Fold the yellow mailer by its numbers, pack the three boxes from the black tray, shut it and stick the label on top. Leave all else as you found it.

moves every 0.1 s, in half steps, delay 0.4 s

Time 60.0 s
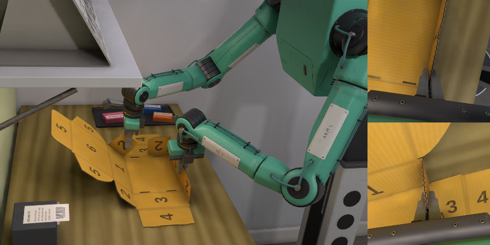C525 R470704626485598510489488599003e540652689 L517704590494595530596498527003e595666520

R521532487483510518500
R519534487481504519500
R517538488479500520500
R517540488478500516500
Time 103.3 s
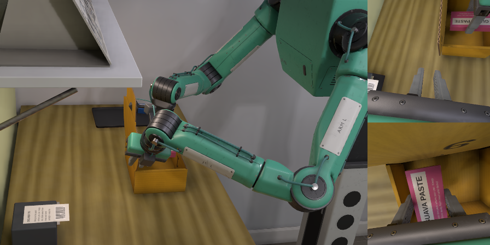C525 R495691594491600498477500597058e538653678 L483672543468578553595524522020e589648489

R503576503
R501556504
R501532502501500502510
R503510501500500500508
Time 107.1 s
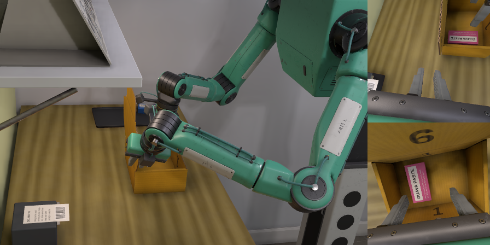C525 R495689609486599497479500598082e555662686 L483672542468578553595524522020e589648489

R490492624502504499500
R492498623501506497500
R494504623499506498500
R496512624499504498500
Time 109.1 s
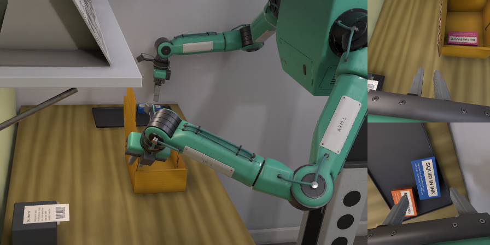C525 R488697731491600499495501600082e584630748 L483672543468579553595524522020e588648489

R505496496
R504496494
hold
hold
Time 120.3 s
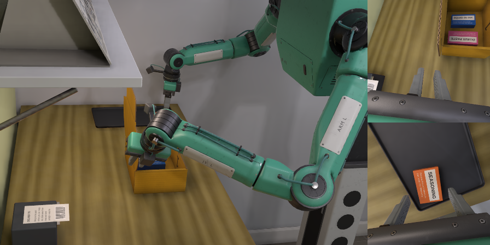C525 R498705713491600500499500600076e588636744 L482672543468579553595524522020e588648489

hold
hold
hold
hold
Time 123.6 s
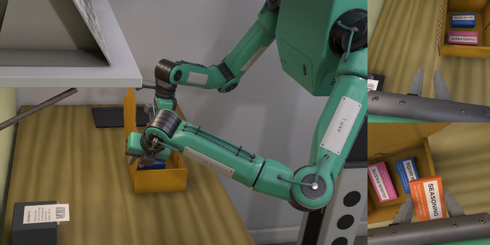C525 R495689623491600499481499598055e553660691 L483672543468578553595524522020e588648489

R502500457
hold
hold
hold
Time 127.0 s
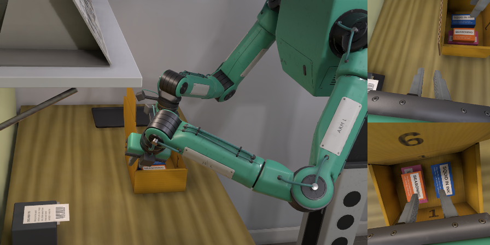C525 R494689610480598496478500597041e554661690 L483672543468578553595524522020e589648489

R487512549499500509500
hold
hold
hold
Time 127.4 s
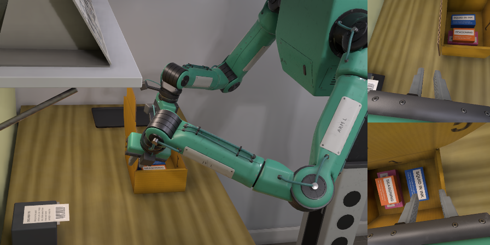C525 R491690630472596493477500597041e561658707 L483672543468578553595524522020e589648489

hold
R503498501
L503498501
hold
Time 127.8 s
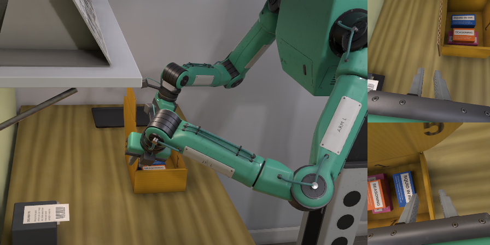C525 R490691633470595493477500597041e562657709 L483672543468578553595524522020e588648489

R504498499
hold
hold
R502538499499500503500 L480510515
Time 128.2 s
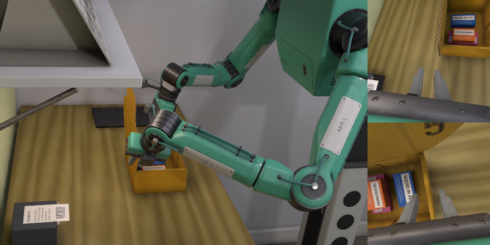C525 R490691634470595493477500597041e562657709 L483672543468578553595524522020e588648489

R501576497499500504500 L458522531
R502590499499500504500e522510497 L461530545502500495500
R502580499499500504468 L476534548506500487500
R504550499 L489538554509500482500
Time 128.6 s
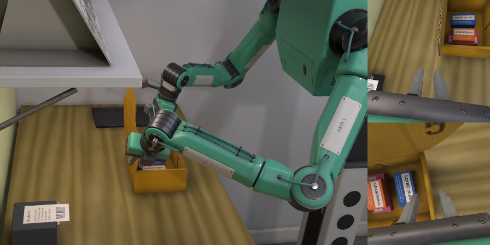C525 R490694633469595493477500597041e564658709 L481673544468578553595524522020e587648491

L499536553510500480520
L527530541514500480500
L549520532520500485540
L545504538525502493528
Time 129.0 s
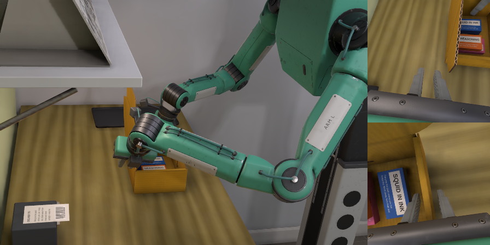C525 R490711633467594493477500597012e568660708 L474681554475579556596515522020e578649500

L527492554528502503505
L510486566530500507500
R500498500500502500500 L496484569532500508484e503520539
L483484567532500508500
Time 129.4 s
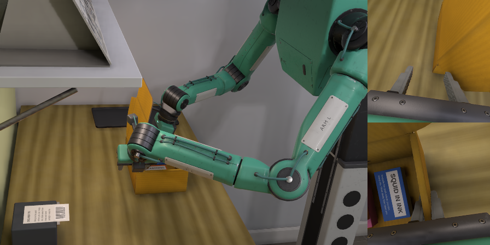C525 R490711633467594492477500597010e568660708 L481686563484572568597501523067e581654505

L476484559530500507474
L478486541518498504500
L487488524505498502480
hold
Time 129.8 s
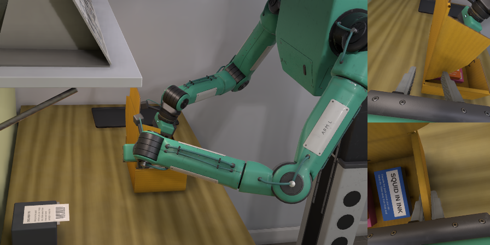C525 R490711633467594492478500598009e568660708 L481684576481554582598500522050e583658513

L502494506
L504496505503500501497
hold
hold
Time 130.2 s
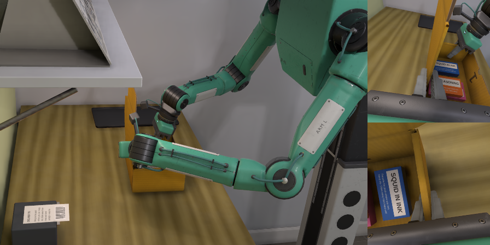C525 R490711633467594492478501598009e568660708 L477682582480547586597500522009e580659518

hold
Re474484511
R502498495e452468527
Re445460530
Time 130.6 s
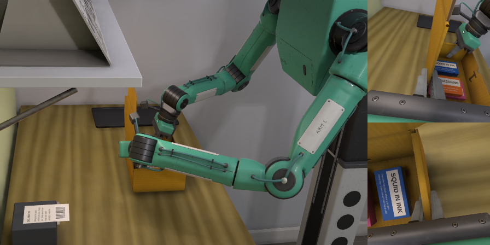C525 R490711633467594492478501598009e568660709 L478682582481547586598500521007e580658518

Re447460525 L499496504
Re450460519
R503498497
Re484490501
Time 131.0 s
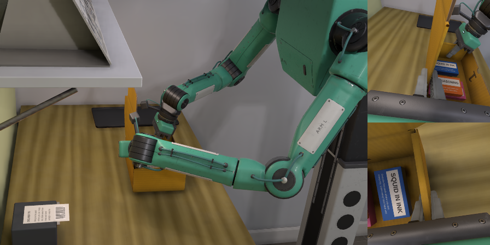C525 R490711633467594492478501598009e561654714 L478682582481547586598500521007e580658517

hold
hold
R505498496503498501527
hold
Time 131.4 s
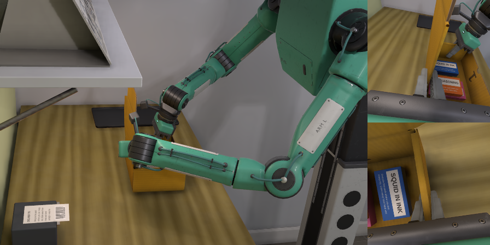C525 R490711633467594492478501598009e555648717 L478682582481547586598500521007e580658518

L501496502501496502504
hold
R502496499500500500500
R503468501 L503498497500500500496
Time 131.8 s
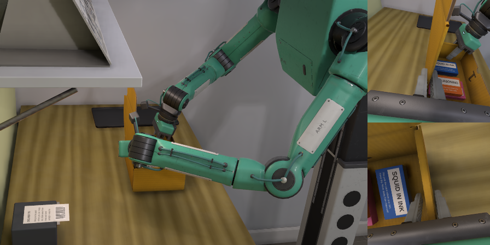C525 R490711633467594492477500597036e554648717 L478682583481547586598500521007e580659518

R505432502
R506412500 L502496499
R509412501499500498509
R505426509490510484500
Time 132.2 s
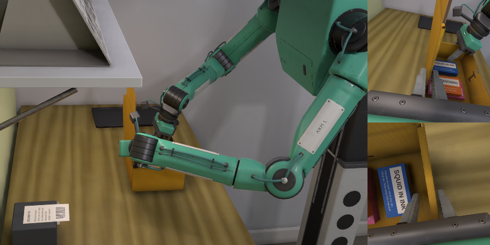C525 R490708633467594492477500597036e554648718 L478682583480547586597501522007e581659518

R500442519480522467500
R500452523474526456500e487478517
R498454526472526455500
R498454526472528455500
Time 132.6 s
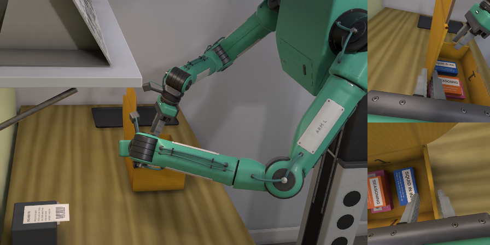C525 R491690634471595490480504598036e551643721 L478682583480547586598501522007e580659518

R500454525473528452500
R500454523474526454500
R500454523472526455500
R493454517472528455500
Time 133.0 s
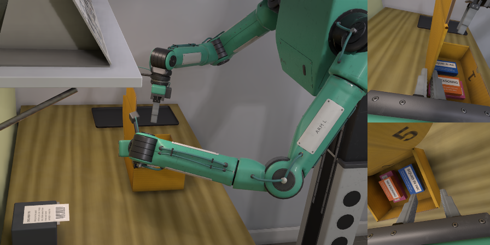C525 R490680640499596473506527596045e550639725 L477682583480547586598500522007e580659518

R482452508472528455500
R477454501474526454500
R475452502474526454500
R476454504474526456500
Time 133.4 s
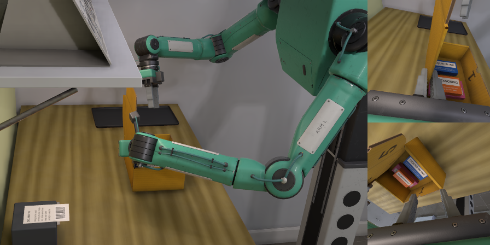C525 R489670645524584451537539584045e550638727 L478682583480547586598501522007e580659518

R476454504472528457500
R476452504472528455500
R477454500474528454500
R467460478474528454500
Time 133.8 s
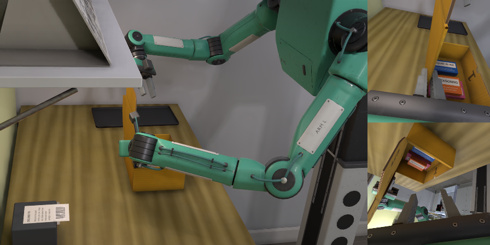C525 R483660646537560429566537565045e547639723 L477682583480547586598500522007e580659518

R456468452472526457500
R451472437472526457500
R450474435474526456500
R469482458484518472500
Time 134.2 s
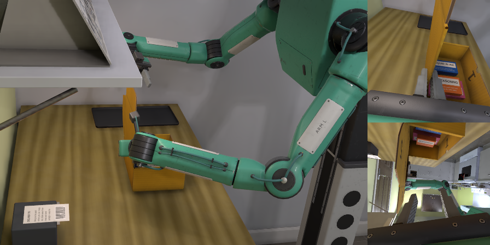C525 R476651645535530411589520542045e547643718 L478682583480547586598501522007e580659518

R490492484492508490500
hold
hold
R504498499
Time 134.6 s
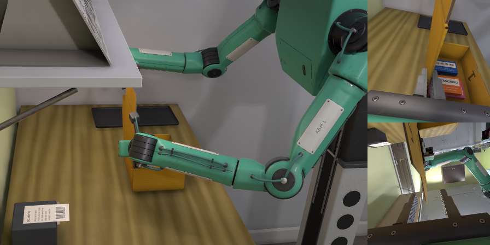C525 R466646633524504403597498524045e544648707 L477682583480547586598500522007e580659518

hold
R503496497
R504496494
hold
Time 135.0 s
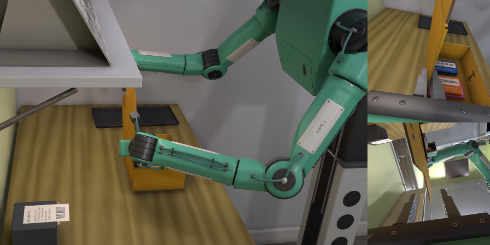C525 R466646633523503403597498523045e544648706 L478682583480547586597501522007e580659518

hold
hold
R506496479499500504500
R509496459499500509500
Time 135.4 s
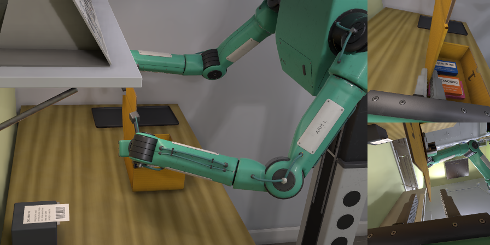C525 R466646633523503403597498523045e544648706 L478682583480547586598501522007e580659518

R511498452
R512498456501500502460
R509496471501500502460
R505498490500500500460
R503498501500500500479
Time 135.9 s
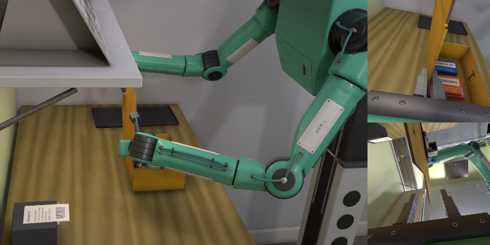C525 R467646627523503403597502523045e544650703 L478682583480547586598501522007e580659518

R503498501
hold
R504498499499500504500
R511500501495502523500
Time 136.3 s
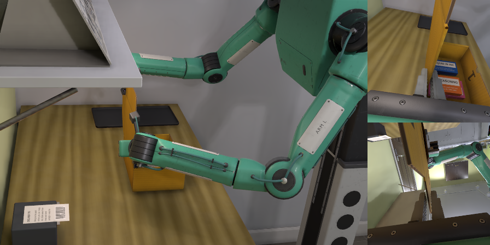C525 R467646622523504403597502523002e544651702 L478682583480547586597501522007e580659518

R518500502489502542500
R520502504488500551500
R520504504487500553500
R520506504487500555500
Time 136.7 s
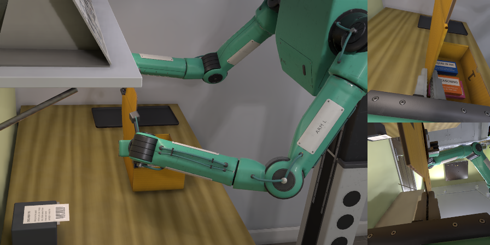C525 R468646622523504403597510523002e545651702 L477682583480547586598501522007e580659518

R518508502487500555500
R516510503488500553500
R515510501488500553500
R515512501487500555500
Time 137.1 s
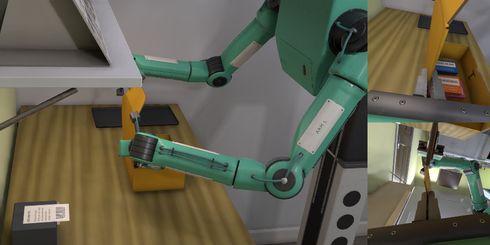C525 R472647623521503402585548520002e550655701 L478682583480547586598501522007e581659518

R515514501487500555500
R513514502488500553500
R511516501488500553500
R508516499489500554500
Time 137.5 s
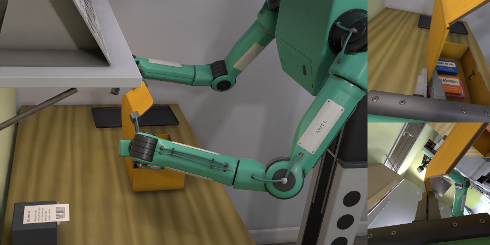C525 R475649624520502402560579514002e554658699 L477682583480548586597501522007e581659518

R506518500489500554500
R504518501489500554500
R504518499488500553500
R502518499488500553500
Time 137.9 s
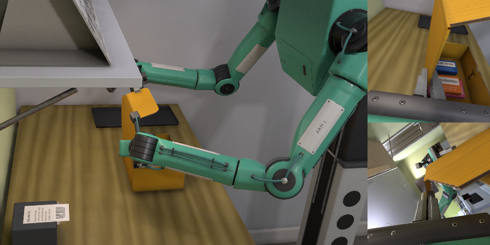C525 R477653624520500402524597505002e557661696 L478682583480547586597501522007e581659518

R501516497492500549500
R501510497496500531500
R502504499
hold
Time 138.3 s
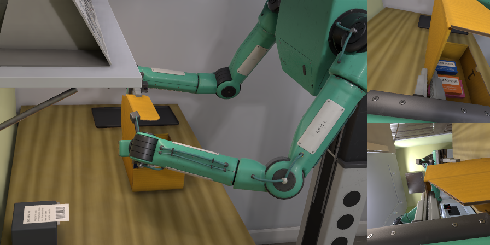C525 R477657625520498402484599495002e558662692 L478682583480548586597501522007e581659518

hold
R504492501509500478521
R506484500514500455539
R504480501515500446500
